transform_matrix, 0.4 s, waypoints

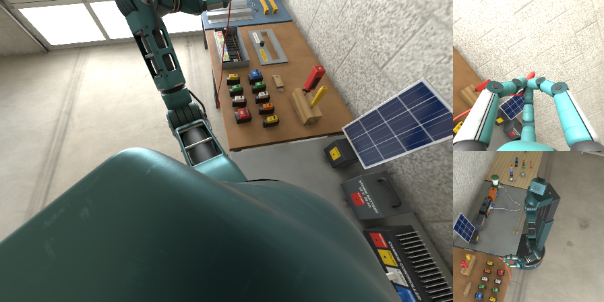R 507 394 535, 86 -50 10, -48 -72 50, 2, tips 0 -11 152, 6 3 150, -8 5 152. Base. Head 41 64. Camera 76 41 720, 33 29 -90, 66 -75 0
matrix: 0.173 -0.478 0.861 0.507 0.480 -0.722 -0.498 0.394 0.860 0.500 0.105 0.535; gripper: 0.002; thumb: 0.000 -0.011 0.152; index: 0.006 0.003 0.150; middle: -0.008 0.005 0.152
base: 0.000 0.000 0.000
head: 0.723 1.120

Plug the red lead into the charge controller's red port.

matrix: 0.146 -0.502 0.852 0.511 0.492 -0.711 -0.503 0.391 0.858 0.493 0.143 0.553; gripper: 0.000; thumb: 0.000 -0.006 0.150; index: 0.004 0.003 0.149; middle: -0.002 0.001 0.148
